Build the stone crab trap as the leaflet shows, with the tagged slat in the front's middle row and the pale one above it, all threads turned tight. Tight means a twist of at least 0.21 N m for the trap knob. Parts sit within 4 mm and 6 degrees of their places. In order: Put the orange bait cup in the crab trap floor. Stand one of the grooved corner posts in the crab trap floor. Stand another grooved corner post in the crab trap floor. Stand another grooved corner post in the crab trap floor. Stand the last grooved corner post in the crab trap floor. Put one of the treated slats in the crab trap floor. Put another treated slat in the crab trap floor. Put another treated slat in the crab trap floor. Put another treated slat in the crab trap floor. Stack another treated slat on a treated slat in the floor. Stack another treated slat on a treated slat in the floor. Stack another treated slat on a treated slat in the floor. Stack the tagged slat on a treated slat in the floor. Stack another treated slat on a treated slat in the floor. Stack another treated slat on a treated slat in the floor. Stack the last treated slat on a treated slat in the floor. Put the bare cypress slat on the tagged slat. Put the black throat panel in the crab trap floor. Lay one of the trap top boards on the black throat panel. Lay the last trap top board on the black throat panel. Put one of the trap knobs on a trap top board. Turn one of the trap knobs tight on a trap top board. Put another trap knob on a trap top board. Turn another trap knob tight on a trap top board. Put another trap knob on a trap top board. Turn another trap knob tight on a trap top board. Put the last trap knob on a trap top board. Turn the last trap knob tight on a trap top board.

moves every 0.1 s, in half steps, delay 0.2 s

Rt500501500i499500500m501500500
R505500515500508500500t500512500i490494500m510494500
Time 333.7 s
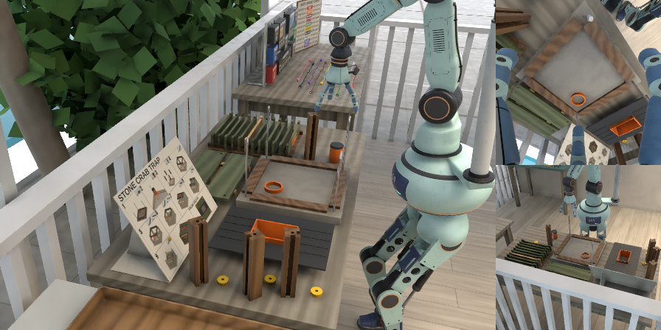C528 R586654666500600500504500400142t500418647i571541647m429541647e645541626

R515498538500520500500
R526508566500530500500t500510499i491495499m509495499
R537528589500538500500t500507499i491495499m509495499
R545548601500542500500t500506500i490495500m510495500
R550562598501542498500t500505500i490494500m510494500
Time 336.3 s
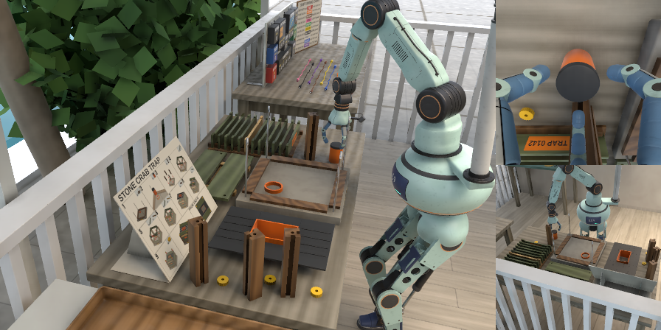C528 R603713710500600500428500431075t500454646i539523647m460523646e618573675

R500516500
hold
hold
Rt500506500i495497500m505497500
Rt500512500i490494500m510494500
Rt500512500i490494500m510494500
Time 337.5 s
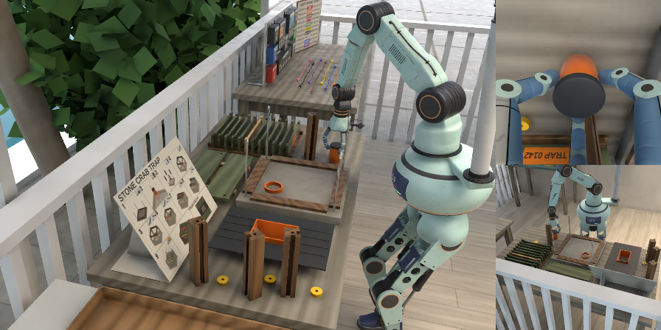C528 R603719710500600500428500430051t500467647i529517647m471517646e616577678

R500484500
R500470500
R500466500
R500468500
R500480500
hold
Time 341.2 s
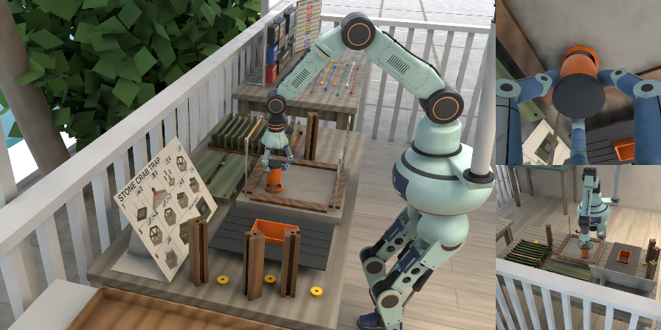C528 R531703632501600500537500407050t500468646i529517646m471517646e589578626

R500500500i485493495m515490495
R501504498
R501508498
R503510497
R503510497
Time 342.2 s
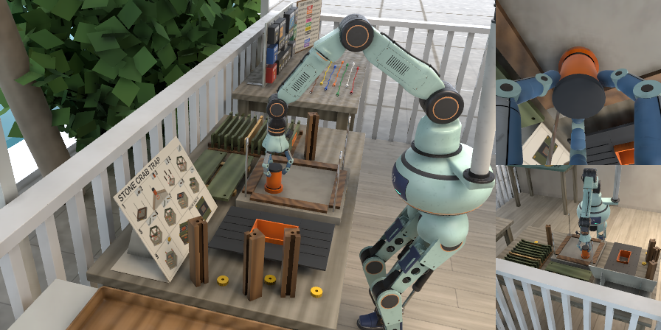C528 R531707631501600500537500407050t500468646i528517646m470517646e588579626

R500508500
R500510500
R500510500
R500510500
hold
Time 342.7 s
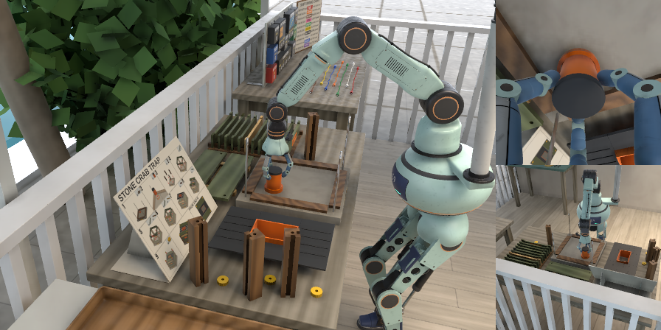C528 R531710631501600500537500407050t500467646i529517646m471517646e587581626

R500498500
hold
R500500500
hold
hold
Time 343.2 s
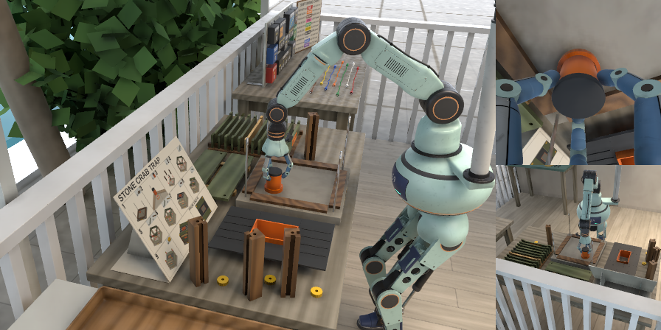C528 R531711631501600500537500407050t500467646i529516646m471517646e587582626

hold
Rt500509497i489494496m511493496
Rt500503499i496498499m504498499
Rt500499500i501501500m499501500
Rt500497500i503501500m497501500
Rt500495500i504502500m496502500
Rt500488500i509505500m491505500
Rt500491500m493504500
Ri505503500
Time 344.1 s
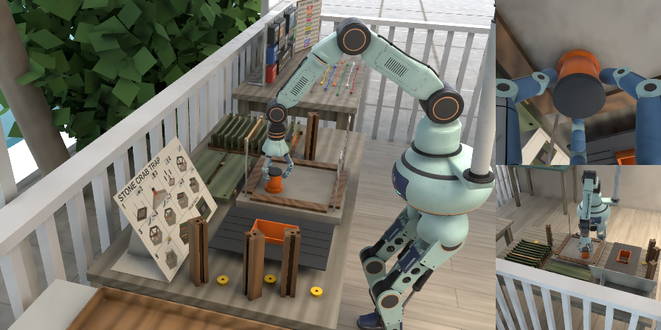C528 R531711631501600500537500407059t500463646i532518646m467519646e587582626

hold
hold
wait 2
R500476500
R500448504t500505500i496498500m504498500
R507434522500506500500
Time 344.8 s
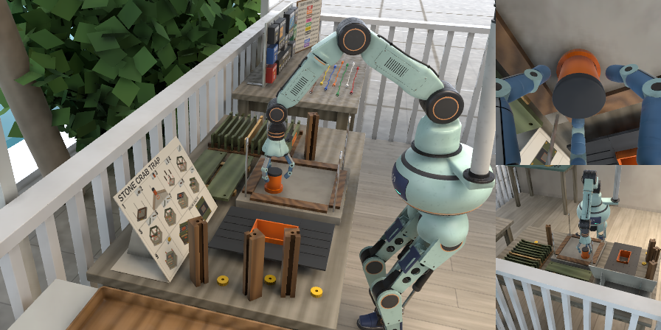C528 R531710631501600500537500407073t500455646i539522646m461522646e587582626

R511430545500514500500t500501500i499500500m501500500
R515436572500520500500t500503500i495497500m505497500
R518442597500524500500t500500501i499500500m500500501
R523448607500526500500t500505499i493496499m506496499
R525452608500528500500t500501500i501500500m500500501
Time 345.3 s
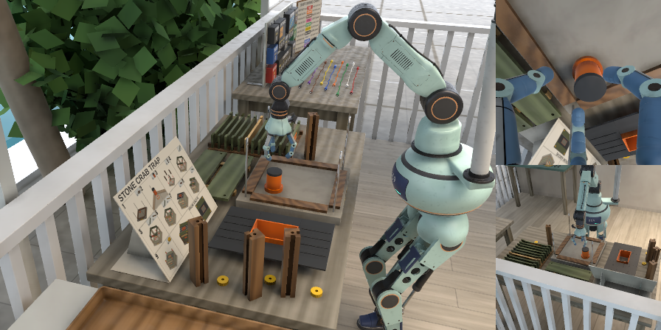C528 R534693644500600500526500403064t500460646i534520646m466520646e595571630

R531456608501528498500
R540458608501526498500t500498501m498501501
R548462604502526501500
R555464602502528501500
R563472597500526500500
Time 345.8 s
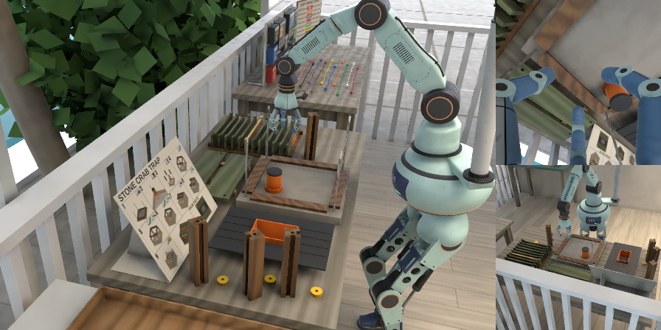C528 R543680674500600500501500400062t500461647i534519646m466519647e604565642

R571476594500526500500
R579480590501526498500
R582484587501528498500
R582490583501528498500
R574498575500526500500
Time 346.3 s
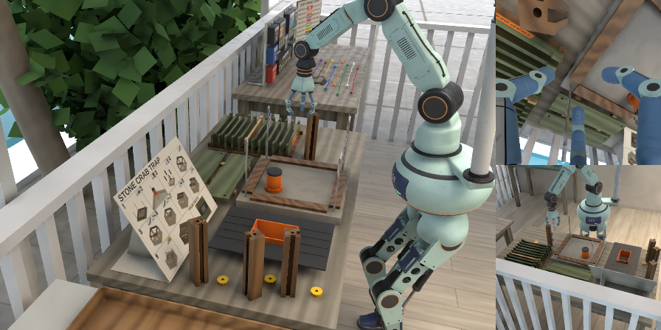C528 R562673700499600499475499403063t500460647i534519646m466519647e614561652

R546518548502516501500
R522534521503508499500
R504524506
R499508502
hold
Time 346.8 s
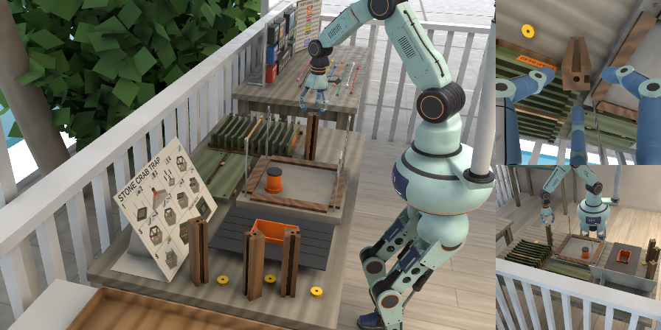C528 R575676713499600500460499408063t500460647i534519646m466519647e620561660

hold
R502514501
R501532503
R500550504
R499560502
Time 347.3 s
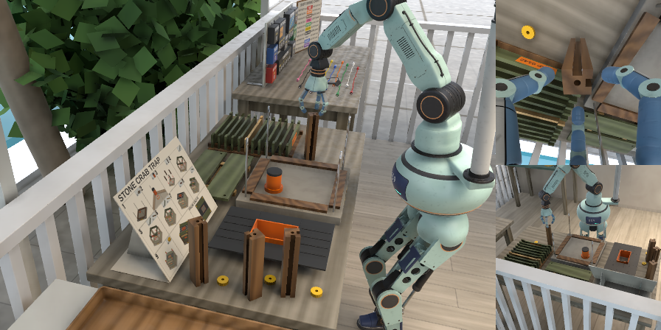C528 R575679714499600500460500408063t500460647i534519646m466519647e619562661

R500558500
R501548498500502500500
R501536498
R500526500500500500500
R500514500
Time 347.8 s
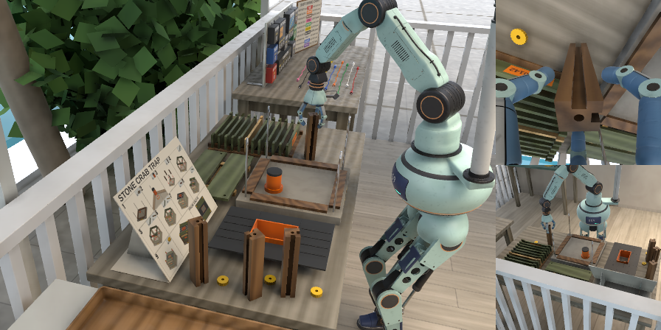C528 R575693714499600500459500409063t500460647i534519646m466519647e614569666

hold
hold
R500500500t500513499i490495500m511494499
hold
Rt500513499i490494500m511494499
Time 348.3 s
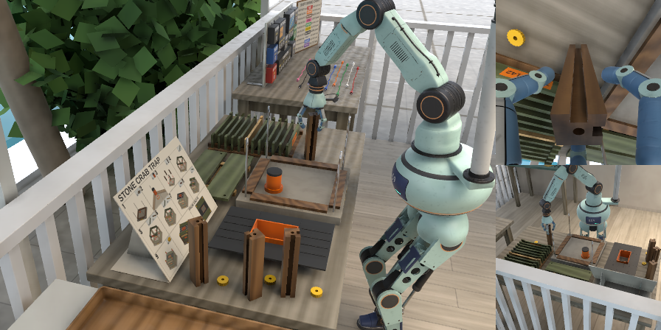C528 R575696714499600500459500409063t500460647i534519646m466519647e613570667

Rt500506500i493496500m511494500
Rt500501499i497498499m502499499
Rt500506498i492495497m506497497
Rt500508497i489493495m507496496
Rt500509497m508496496
R500492500t500509496i489492495m509495496
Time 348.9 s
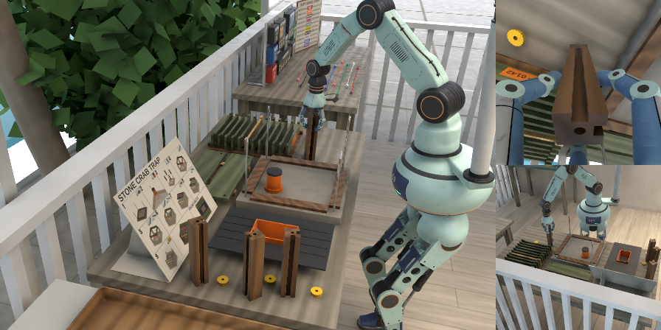C528 R575696714499600500459500409042t500471647i526516647m477513646e613570667

R500478500t500510496i488491495m510494496
R500466500t500511496i488490494
R500464500m510494496
R500472500
Ri488490495
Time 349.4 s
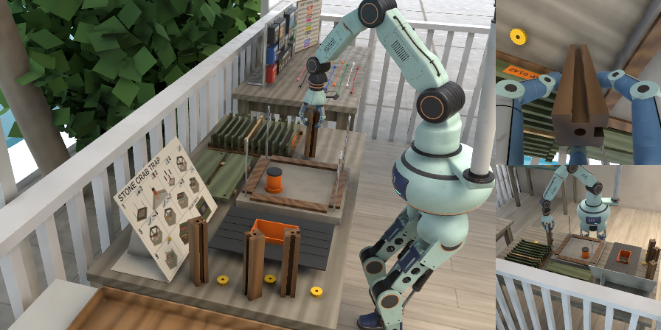C528 R575692714499600500459500409040t500472646i525516646m478513646e614568666

hold
hold
R500498500 B501501498
B504506494
Ri489489495m510495496 B508512487
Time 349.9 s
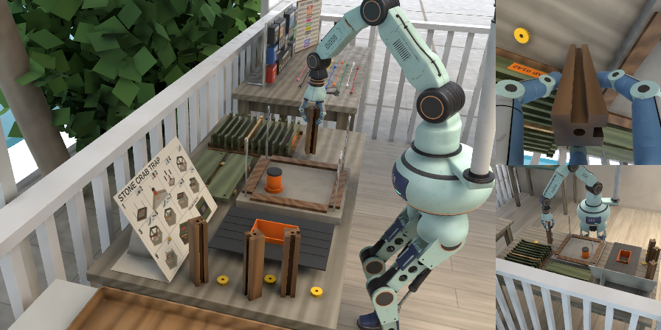C528 R575688714499600500459500409040t500472646i525516646m478512646e615567665

B513518480
B517523474
B519527469
B522531465
B524533463
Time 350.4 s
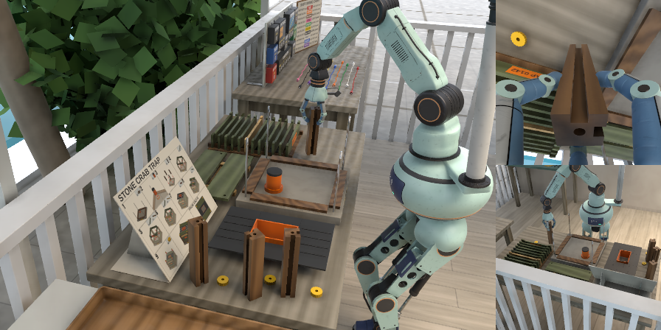C528 R576688711499600500454500411040t500472646i526515646m478513646e613567660

B524533462
B524533462
B523532464
B521529467
Ri488488494m509494496 B518525471
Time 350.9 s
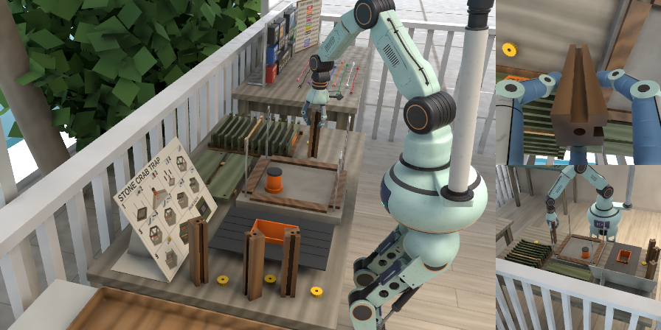C528 R577688704499600500442500419040t500472646i526515646m478513646e606567648

B516522475
B512517481
B507510488
B503504495
hold
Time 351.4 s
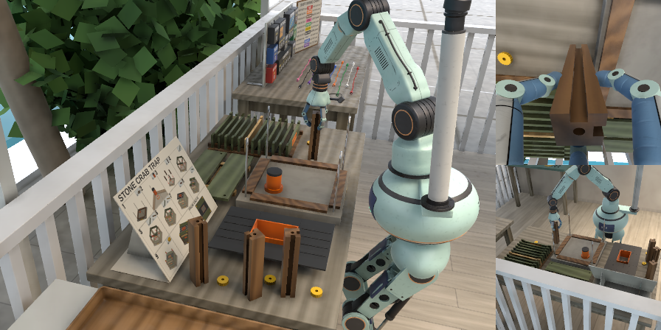C528 R576688699500600500434500425040t500471646i526515646m478512646e600567640

hold
hold
hold
R491474490500496500500
R481448478500488500500m508494497
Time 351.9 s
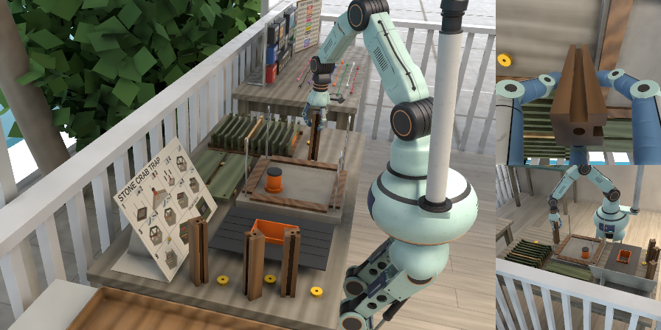C528 R577688699499600500433500426040t500471646i526515646m478512646e600567640

R463428456500476500500
R445420436500466500500
R434418426500462500500
R429422422498458499500
R428426419498456499500
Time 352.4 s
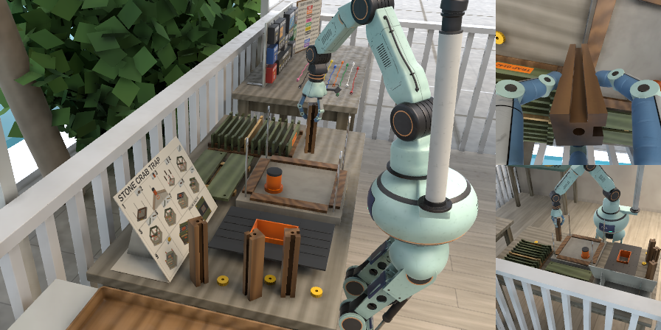C528 R569674690499600501446500416040t500471646i526515646m478512646e600558628

R428430419500456500500
R425430416499456502500
R425430416497456501500m507495497
R425430417498456499500
R425432417498456499500
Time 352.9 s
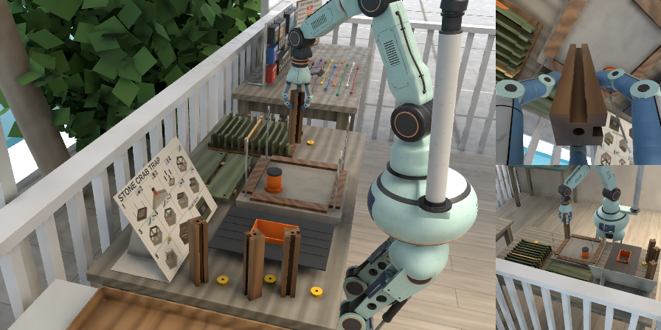C528 R549654668499600501484501401040t500471646i526515646m478512646e600549610

R425432416497456501500
R427432416497456501500
R425432416499454502500
R423434417499454502500
R422438414498454499500
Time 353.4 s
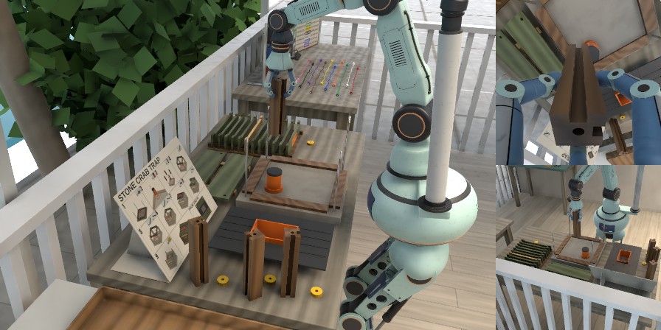C528 R529635644500600501526501403040t500471646i526515646m478512646e600547600

R422446414498454499500
R430470420497458501500
R442496433497466501500
R466522461499480502500i488488494m506495497
R487536489
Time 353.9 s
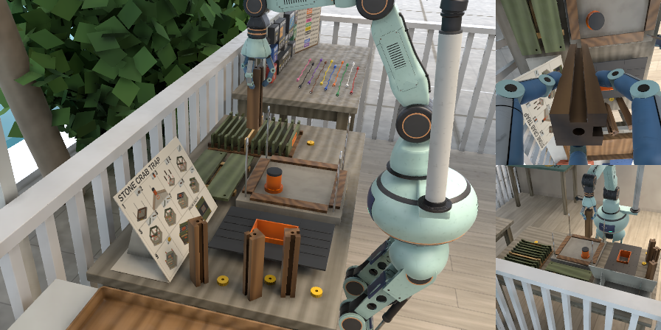C528 R509620621500600501564501423040t500471646i526515646m478512646e592550595

R499526502
hold
R502500501
hold
hold
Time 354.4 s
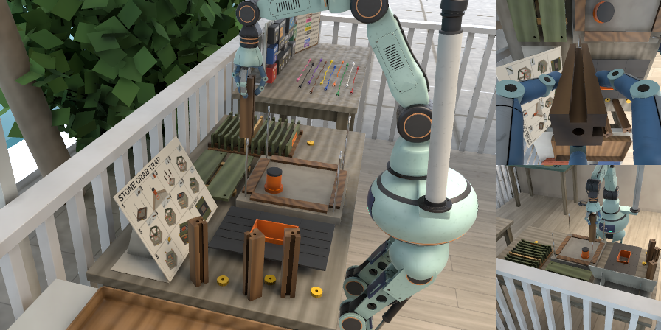C528 R505626617499600500570501429040t500471646i526515646m478512646e588551595

R503504499
R505508498
R503510499m505496498
R502510501
R502510501
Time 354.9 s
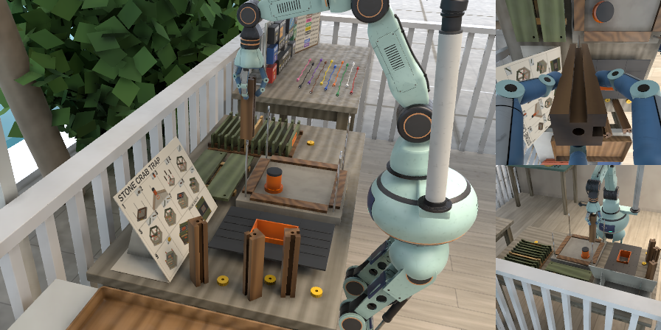C528 R505627616499600500570501429040t500471646i526515646m478512646e589551594

R500508500
R500506500
hold
hold
hold
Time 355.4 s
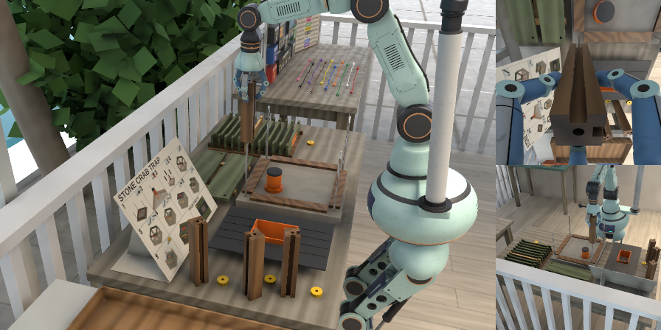C528 R505630616499600500570501429040t500471646i526515646m478512646e588551595

R500510500500502500500
R500524500500504500500
R500540500
R500554500
R501572498
R501584498
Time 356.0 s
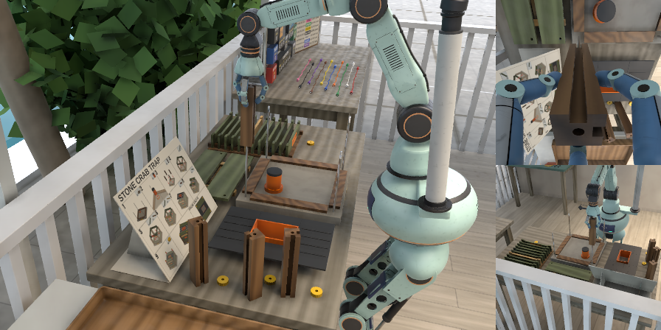C528 R505635616499600500569501427040t500471646i526515646m478512646e587552595

R498592499
R498598499
R500596500
R501594498
R501588498
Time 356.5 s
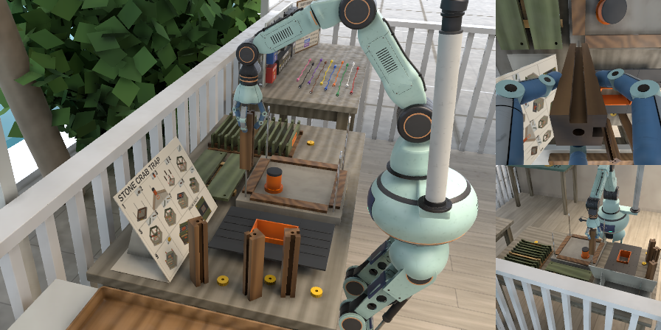C528 R505659616499600500569501427040t500471646i526514646m478512646e580557597

R499580497
R499558497
R501540498
R501530498
R499526497t501509497i491491496m503497499
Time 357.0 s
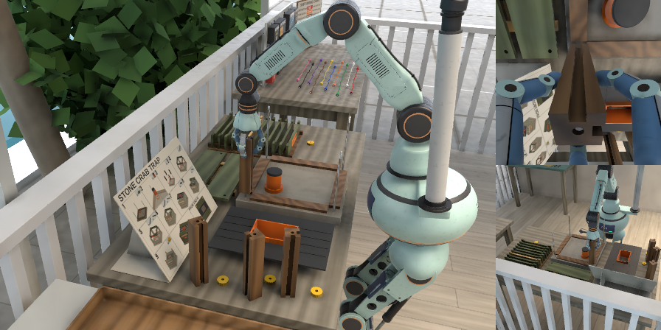C528 R505681616499600500569501427040t500471646i526514646m478512646e571565599

R501520498t500503499i497497499m501499500
Rt500499500i501500500m498502500
Rt500497500i503501500m496503500
Rt500495500i505502500m494504500
Rt500490500i508504500m490507501
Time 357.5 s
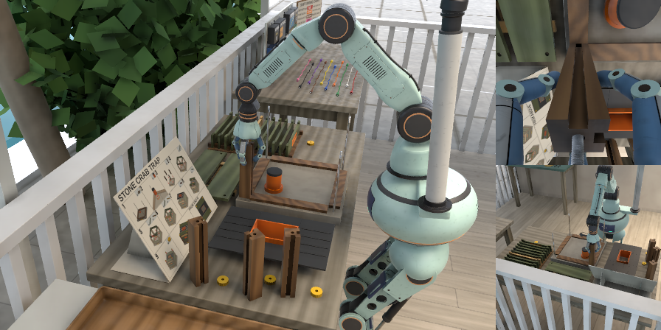C528 R505688616499600500569501427041t500470646i527515646m478511646e568567600

Rt500493500i506504500m491506501
Ri503502500
Ri500501500
hold
hold
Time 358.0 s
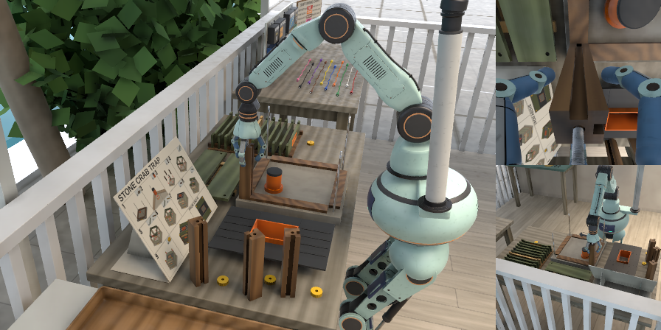C528 R505687616499600500569501427061t500461646i535519646m468518646e568567600

R500474500
R500444500
R500426500
R500418500
R497416497
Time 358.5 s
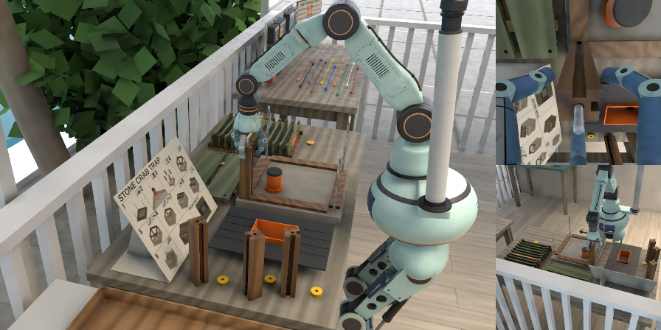C528 R505679616499600500569501427062t500461646i534520646m467519646e571564599

R492422488m499501500
R473446453500502500500
R453476416500506500500
R441496396499508497500
R438502393498506499500
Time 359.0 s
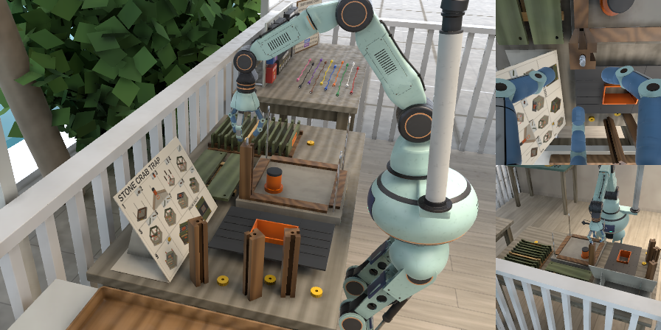C528 R501660609498600500568502426063t500461646i534520646m466520646e578558595

R439506391499506502500
R444508389499506502500
R447508387498506499500
R451510387498508499500
R457514383499508502500
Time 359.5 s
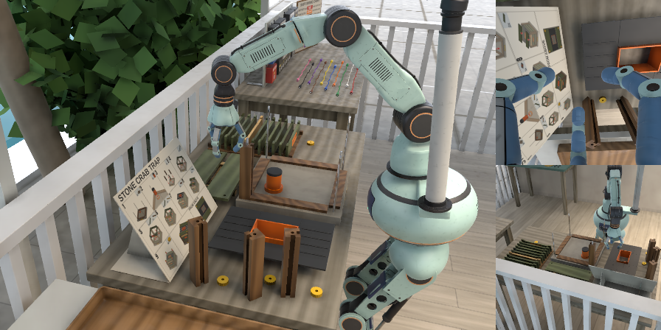C528 R485661579499600500563501422063t500461646i534520646m466520646e567566584

R467514385499506502500
R475516381497506501500
R480518379497508501500
R487520377500508500500
R490524376500506500500
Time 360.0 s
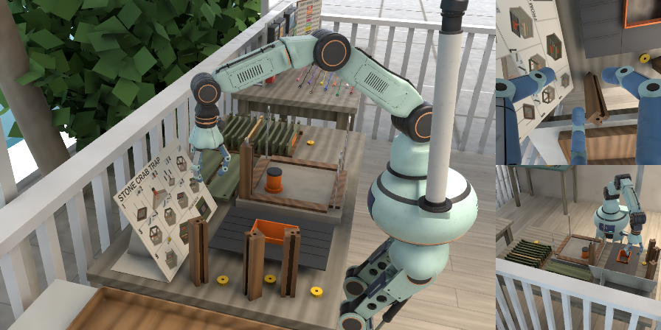C528 R475665546499600500557500418063t500461646i534520646m466520646e558579569

R491528385499506502500
R490532398497506501500
R492538431
R494542470
R497526492499500502500
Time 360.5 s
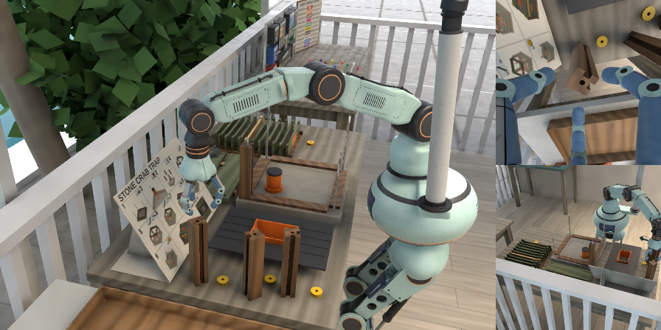C528 R473672515500600500552500415063t500461646i534520646m466520646e552597552

R498508499
hold
hold
R500516500
R503532499
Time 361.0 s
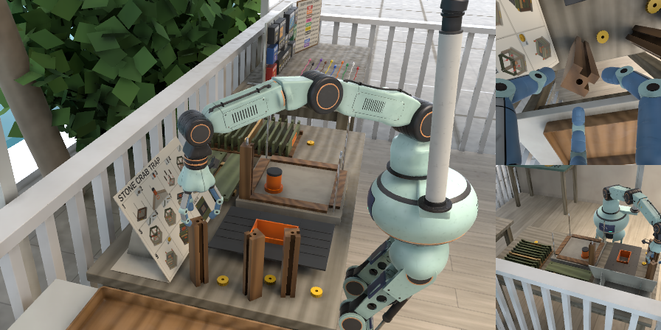C528 R472677513499600500552500415063t500461646i534520646m466520646e551602549

R501552496
R501562498
R500556500
R500544500
R500534500
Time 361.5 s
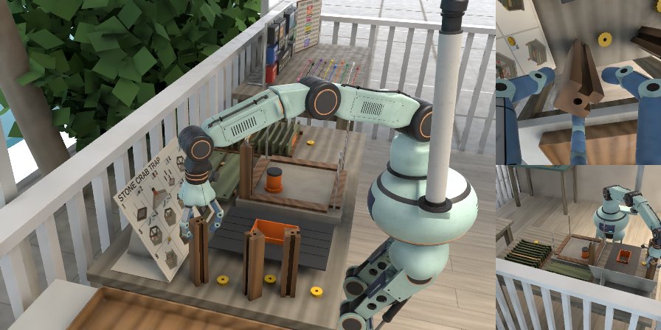C528 R472688513499600500552500415063t500461646i534520646m466520646e550606549

R500524500
R502514501
R500506500
hold
R500500500t500506500i495497500m505497500
